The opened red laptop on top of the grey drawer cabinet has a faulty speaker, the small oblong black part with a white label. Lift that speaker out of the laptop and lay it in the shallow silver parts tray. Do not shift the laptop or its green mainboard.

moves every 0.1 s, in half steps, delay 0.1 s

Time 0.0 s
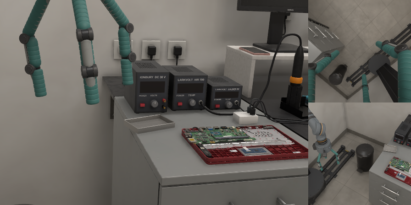C517 R478543387514599492523489403128e413451392

hold
B500503500
B500509500
B500518500
B500528500
B500536500
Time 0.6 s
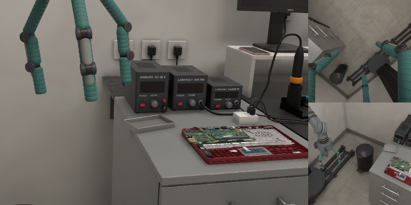C517 R477543394514599492523489403128e411451399

B500544500
B501551499
B501556499
B500561500
B500564500
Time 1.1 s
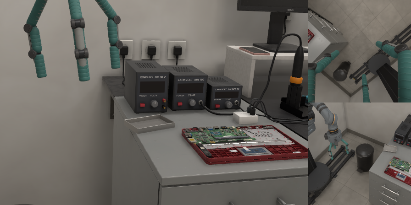C517 R470543422514599492523489403128e404451427

B500567500
B500567499
B500567499
B500566500
B501564500
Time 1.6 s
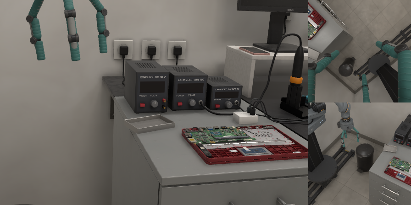C517 R461543458514599491522489403128e395451463

B501560500
B499554499
B500548499
B501542500
B500535500
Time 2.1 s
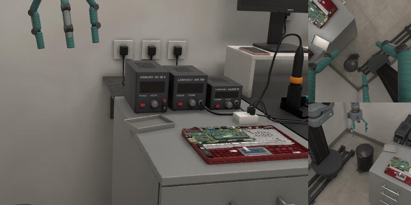C517 R454543487514599491522488403128e388451492

B500526500
B500517500
B500507500
hold
hold
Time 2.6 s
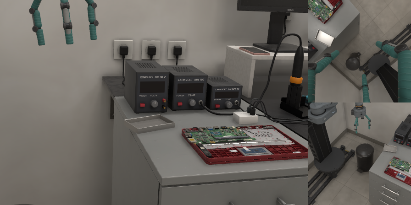C517 R452543494514599491522488403128e386451500

hold
hold
hold
hold
hold
R500506500
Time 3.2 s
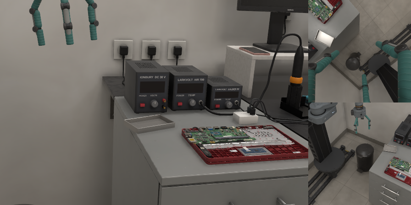C517 R452543494514599491522489403128e386451499

R500518500e500518500
R500534500e500534500
R500546500e500542500
R500548500e503542501
R500542500e500538500
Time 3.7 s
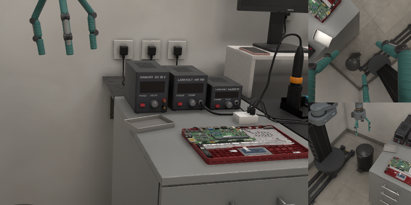C517 R452551494513599491522489403128e387460499

R500536500e500538500
R500538500e500540500
R500540500e500540500
R500538500e500540500
R500538500e500538500
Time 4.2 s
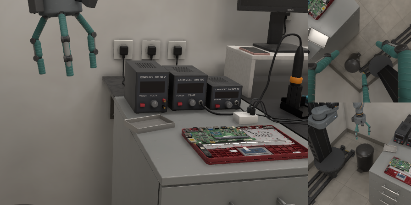C517 R452562494514599491522489403128e386471499

R500532500e498536501
R500518500e497526499
hold
R500500500
hold
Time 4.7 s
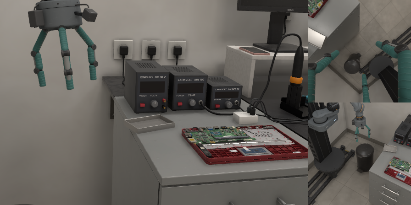C517 R452568494514599491522489403128e386476499

hold
R503500501500498500465
R514502500499492498500
R529502497495486496500
R545504496493478493500
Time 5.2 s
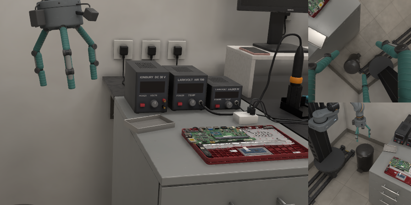C517 R454568494515599491526488404128e388477500

R555504497492472491500
R561504498492470491500
R563504497493468490500
R563504497492468488500
R563504497491468489500
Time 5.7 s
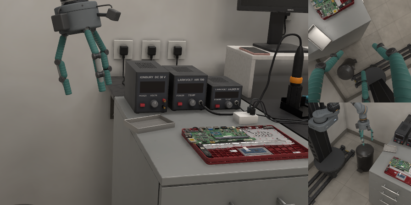C517 R470569493525596489550478416098e396481499

R563504497491468489500
R565504497492468488500
R563504497492468488500
R561504498492468488500
R561504498492468491500
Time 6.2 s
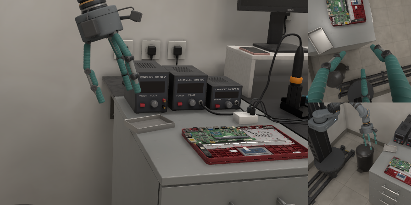C517 R487570493537593491570466438093e405486497

R564504498492468491500
R563504497492468488500
R561504498492468488500
R561502498492468488500
R564506498493468490500
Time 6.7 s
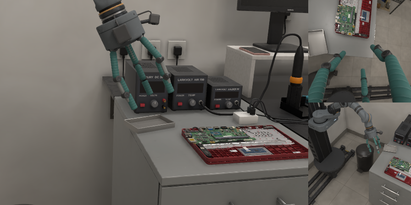C517 R504571492547588496582455465093e414491493

R561508498493468490500
R558510500492468488500
R558516505492468488500
R562524507492468491500
R562532510492470491500
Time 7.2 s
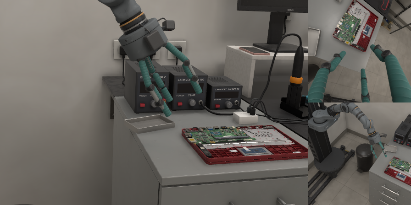C517 R521575493554584505584446495093e426500487

R553536511493474490500
R544532512496478491500
R535528510497482492500
R526522507497486495500
R518514505498490497500
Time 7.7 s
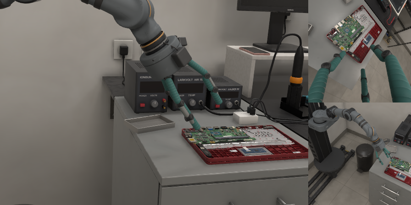C517 R534584496557581512579441517093e434511484

R508506504
hold
R500500500
hold
hold
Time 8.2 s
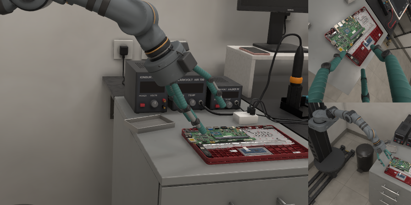C517 R535585496558580514578441520093e435512483

hold
hold
R507514500
R516530499501500502500
R521538498
R521536498501500502500
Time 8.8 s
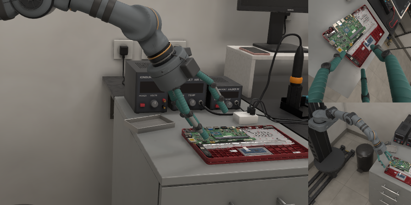C517 R538590496557581514579441519093e438518482

R514532500
R512528499
R507524500
R504522499
R503516501
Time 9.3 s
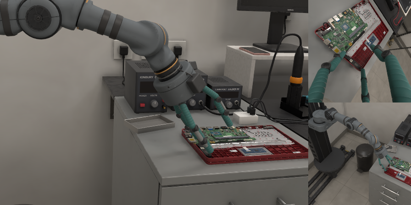C517 R541598496556581514579442519093e441527480

R503512501
R500510500
R499508498
hold
R498506501499500503500
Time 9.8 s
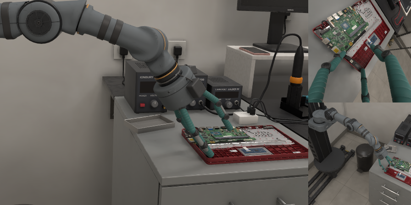C517 R541599496557581514579441519093e441529480

hold
R500506500501500502494
hold
hold
R500506500500500500500
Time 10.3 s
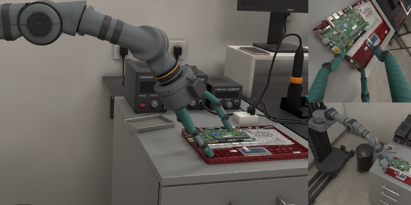C517 R541599496556581514579442519090e442530480

hold
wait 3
R501502502
R501498502
R501492502
R498484501
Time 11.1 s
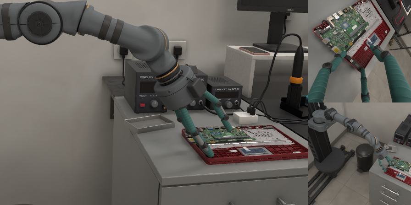C517 R541599496556582514579442519089e442529480

R498478501
R500474500
R502476499
R500480500
hold
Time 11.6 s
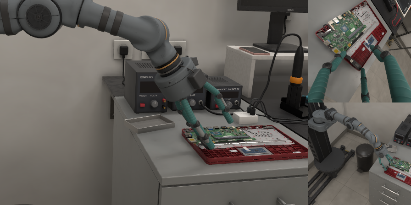C517 R541593496556581514579442519089e441525480

R500496500
hold
hold
hold
R489494517500506500500
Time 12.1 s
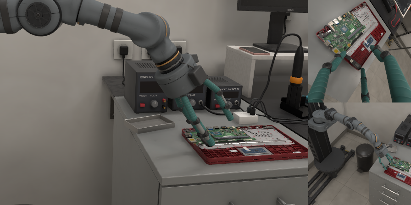C517 R541592496556581514579442519089e441525480

R476488535500514500500
R460482555500520500500
R451484564500526500500e452466583
R448490566500530500500
R447496569498532501500
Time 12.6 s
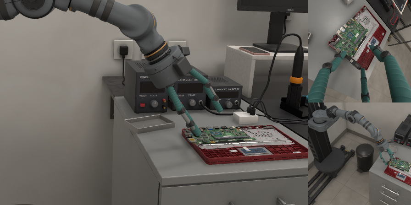C517 R532589508558581506581442505089e431516498

R445498573498534501500
R443500574498536501500
R443502574498536501500
R446502570498534501500
R451506564498530501500
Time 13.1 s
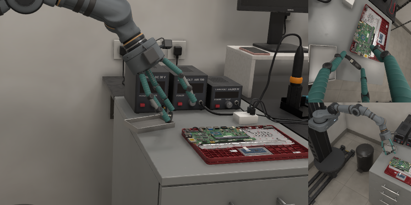C517 R517588527556582487579442480089e420519519

R457508555499526498500
R463514546500522500500
R469516540500516500500
R479516526498512501500
R483512518498508501500
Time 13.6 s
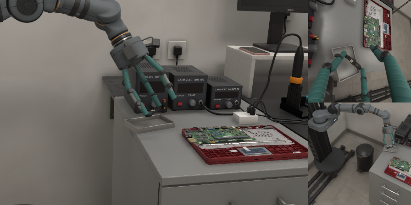C517 R506592540553581475573442464089e417526530

R493506507500504500500
hold
hold
hold
hold
R503514498
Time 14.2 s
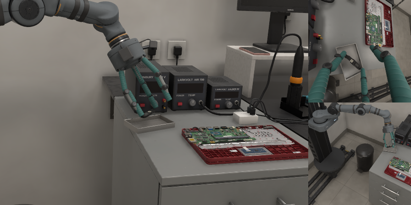C517 R505593542552581473572442462089e417527531

R504528495500502500500
R504532495
R502528499
R500520500
R500516500
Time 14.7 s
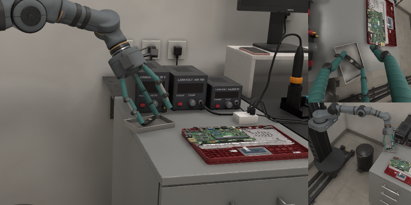C517 R505599541552581473571442461089e418532530

R500512500
R500508500
hold
hold
hold
R500504500501500502506
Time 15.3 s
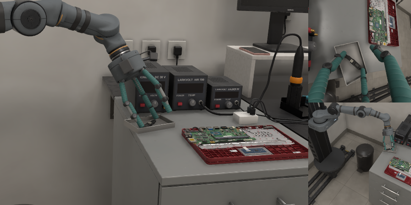C517 R505601541552581473571441462089e418533530

hold
hold
hold
R500492500
R500478500
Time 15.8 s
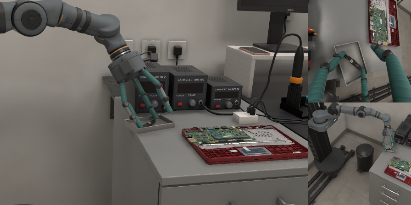C517 R505602541551582473572442461095e418532530

R497460499
R489444498
R474434493500500500520
R457430490
R452434489
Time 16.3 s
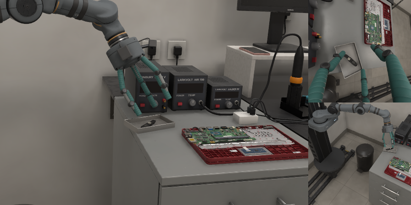C517 R502588540552582474572442461100e411518531

R455444489
R463456488
R473466492
R482478495
hold
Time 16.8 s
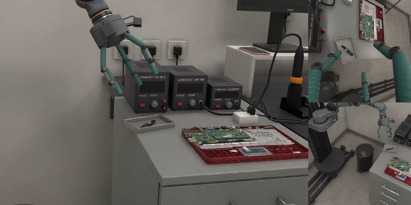C517 R491575538552581474572442461115e401507530

hold
hold
hold
hold
hold
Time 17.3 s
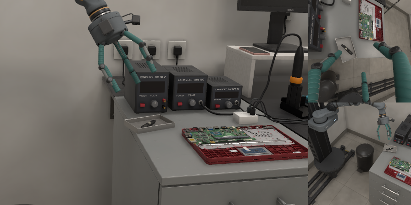C517 R491574537551582473572442461115e401507530

R500500500
hold
hold
hold
hold
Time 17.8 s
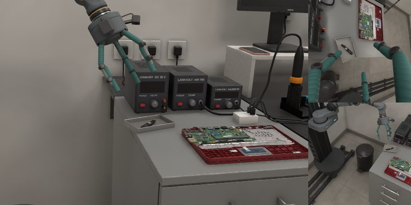C517 R491574537551582473572442461115e401507530

done
